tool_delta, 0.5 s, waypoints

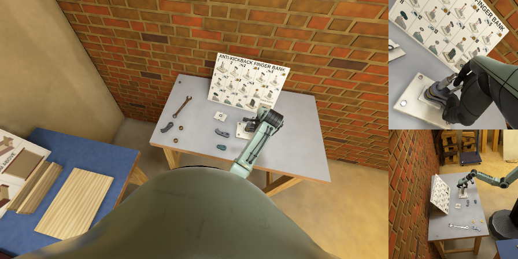R 351 777 518, 6 100 1, 34 -3 94, 18, tips 22 30 129, 23 81 131, 8 53 85, -13 50 75. Base. Camera 1709, 0 85 53, 100 0 0

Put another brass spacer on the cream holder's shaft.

R524488417500502493499t500501500i499501500m500499503r500499504 B500500500
